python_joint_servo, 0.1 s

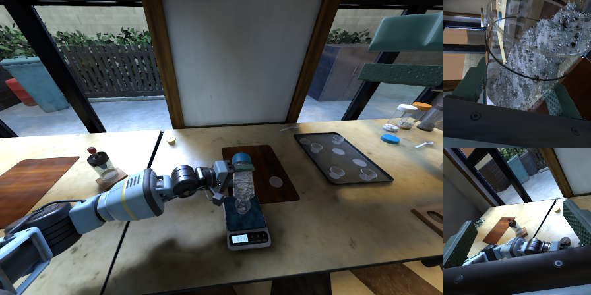R joints 94 44 -11 137 -98 66 47, 423 -135 472, 56 83 -7, 76 -54 -36, 110. L joints 84 33 -69 103 -116 19 -102, 565 -32 104, 42 -87 -24, 1 27 -96, 66. Torso joints 336. Base. Head 7 39. Camera 222 11 497, 77 9 -63, 12 -99 0
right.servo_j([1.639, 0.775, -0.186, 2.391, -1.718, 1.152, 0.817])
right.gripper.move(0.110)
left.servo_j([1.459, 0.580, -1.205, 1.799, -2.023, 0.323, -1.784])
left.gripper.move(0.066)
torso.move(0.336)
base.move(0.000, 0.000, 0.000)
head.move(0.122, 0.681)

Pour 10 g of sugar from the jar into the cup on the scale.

right.servo_j([1.641, 0.776, -0.186, 2.393, -1.718, 1.153, 0.819])
left.servo_j([1.426, 0.581, -1.173, 1.831, -2.137, 0.314, -1.792])
left.gripper.move(0.055)
